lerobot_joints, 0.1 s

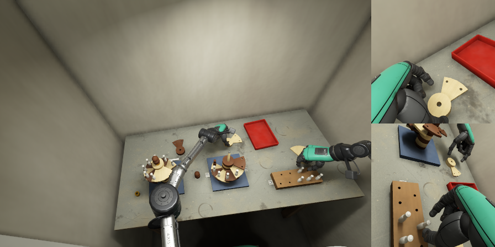R joints 73 86 -72 108 113 -57 -42, 441 -321 942, -5 2 -100, 57 82 -1, 13, tips 15 27 124, 15 66 126, 6 44 74, -10 41 66, -21 39 59. L joints 87 13 -93 52 91 -37 31, 671 -47 903, -11 -41 -91, -97 26 0, 42, tips 15 -8 124, 15 -86 125, 6 -44 74, -10 -40 66, -22 -39 59. Torso joints 259. Base. Camera 158 139 1741, 62 2 -79, -11 -99 -12
{"right_j1.pos": 72.8, "right_j2.pos": 86.3, "right_j3.pos": -72.4, "right_j4.pos": 107.7, "right_j5.pos": 112.6, "right_j6.pos": -57.3, "right_j7.pos": -41.5, "right_grip.pos": 13, "right_thumb_x.pos": 14.8, "right_thumb_y.pos": 26.8, "right_thumb_z.pos": 124.3, "right_index_x.pos": 15.2, "right_index_y.pos": 65.7, "right_index_z.pos": 125.6, "right_middle_x.pos": 6.4, "right_middle_y.pos": 43.7, "right_middle_z.pos": 74.2, "right_ring_x.pos": -9.7, "right_ring_y.pos": 40.5, "right_ring_z.pos": 65.9, "right_little_x.pos": -21.4, "right_little_y.pos": 39.2, "right_little_z.pos": 59.4, "left_j1.pos": 87.2, "left_j2.pos": 12.9, "left_j3.pos": -93.3, "left_j4.pos": 52.3, "left_j5.pos": 91.4, "left_j6.pos": -37.0, "left_j7.pos": 30.6, "left_grip.pos": 43, "left_thumb_x.pos": 15.0, "left_thumb_y.pos": -8.0, "left_thumb_z.pos": 124.3, "left_index_x.pos": 14.9, "left_index_y.pos": -85.5, "left_index_z.pos": 125.4, "left_middle_x.pos": 6.2, "left_middle_y.pos": -44.0, "left_middle_z.pos": 74.2, "left_ring_x.pos": -9.7, "left_ring_y.pos": -40.0, "left_ring_z.pos": 65.8, "left_little_x.pos": -21.5, "left_little_y.pos": -39.1, "left_little_z.pos": 59.4, "t1.pos": 258.6, "forward.pos": 0.0, "left.pos": 0.0, "turn_left.pos": 0.0}

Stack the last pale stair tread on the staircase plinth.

{"right_j1.pos": 72.3, "right_j2.pos": 85.8, "right_j3.pos": -72.8, "right_j4.pos": 107.3, "right_j5.pos": 112.3, "right_j6.pos": -56.5, "right_j7.pos": -41.8, "right_grip.pos": 13, "right_thumb_x.pos": 14.8, "right_thumb_y.pos": 27.8, "right_thumb_z.pos": 124.3, "right_index_x.pos": 15.2, "right_index_y.pos": 65.8, "right_index_z.pos": 125.7, "right_middle_x.pos": 5.4, "right_middle_y.pos": 43.7, "right_middle_z.pos": 74.3, "right_ring_x.pos": -9.7, "right_ring_y.pos": 40.6, "right_ring_z.pos": 65.8, "right_little_x.pos": -21.3, "right_little_y.pos": 39.4, "right_little_z.pos": 59.5, "left_j1.pos": 87.2, "left_j2.pos": 12.9, "left_j3.pos": -93.3, "left_j4.pos": 52.3, "left_j5.pos": 91.4, "left_j6.pos": -37.0, "left_j7.pos": 30.5, "left_grip.pos": 44, "left_thumb_x.pos": 14.9, "left_thumb_y.pos": -8.1, "left_thumb_z.pos": 124.3, "left_index_x.pos": 14.9, "left_index_y.pos": -85.7, "left_index_z.pos": 125.4, "left_middle_x.pos": 6.2, "left_middle_y.pos": -44.0, "left_middle_z.pos": 74.3, "left_ring_x.pos": -9.7, "left_ring_y.pos": -40.2, "left_ring_z.pos": 65.8, "left_little_x.pos": -21.6, "left_little_y.pos": -39.0, "left_little_z.pos": 58.7, "t1.pos": 258.6, "forward.pos": 0.0, "left.pos": 0.0, "turn_left.pos": 0.0}
